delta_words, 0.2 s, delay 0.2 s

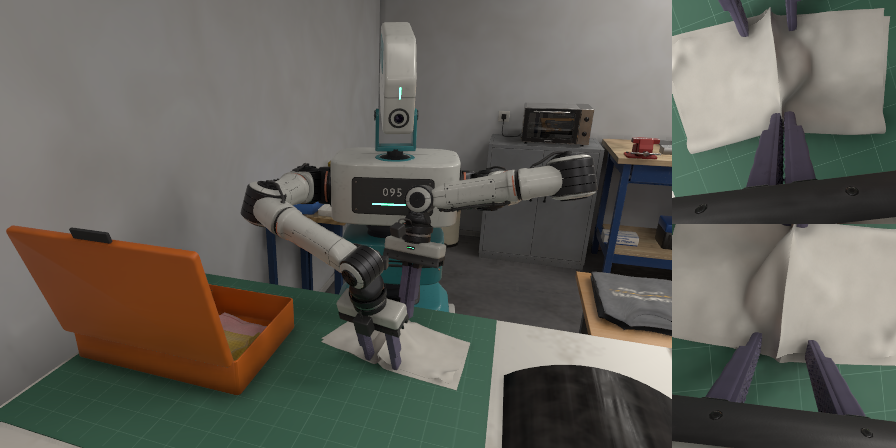R 89 612 860, 19 94 29, 84 0 -54, 52. L 152 572 976, -12 97 -21, -86 0 51, 4. Base. Camera 629, 0 34 94, 100 1 0

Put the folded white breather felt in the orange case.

R right 1 down 3 away 1 tipaway 0 close 6 L right 0 open 2 B500500500
